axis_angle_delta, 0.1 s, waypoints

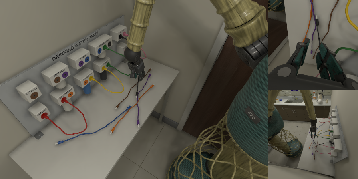R 468 -522 176, -27 -27 -92, 70 -72 1, 30. Base. Camera 683 231 867, -17 -67 -72, -98 20 4

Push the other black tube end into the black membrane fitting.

position: 1.1 2.6 -6.4; rotation: -0.19 0.16 0.97 20.1
base: 0.0 0.0 0.0
